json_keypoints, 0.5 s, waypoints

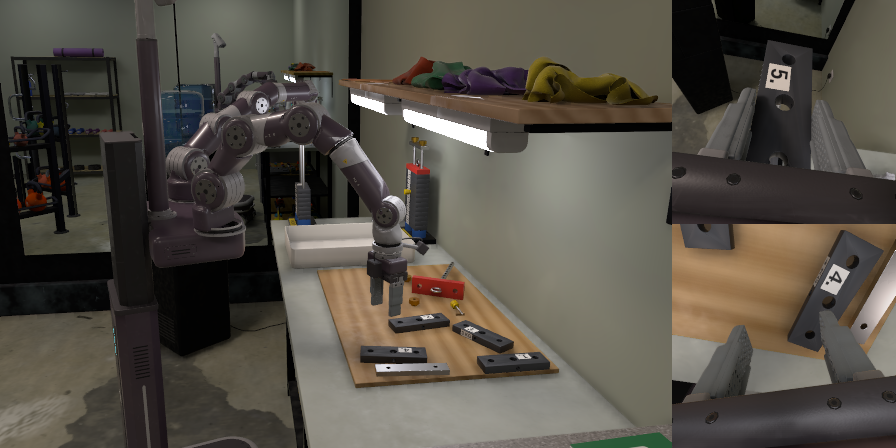R 368 -506 121, 0 1 -100, 9 -100 -1, 62. L 603 608 453, 23 83 -51, 96 -28 -2, 50. Base. Camera -273 -1617 662, 40 88 -26, 91 -42 0
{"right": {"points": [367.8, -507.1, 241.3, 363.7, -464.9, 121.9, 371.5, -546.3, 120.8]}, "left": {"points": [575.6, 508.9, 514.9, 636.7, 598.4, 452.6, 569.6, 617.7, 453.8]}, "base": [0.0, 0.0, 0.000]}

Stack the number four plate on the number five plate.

{"right": {"points": [372.3, -567.8, 187.9, 391.7, -531.3, 68.0, 352.5, -603.2, 67.7]}, "left": {"points": [576.0, 506.9, 517.0, 632.4, 598.4, 456.0, 575.3, 614.9, 456.9]}, "base": [0.1, 0.0, 0.000]}
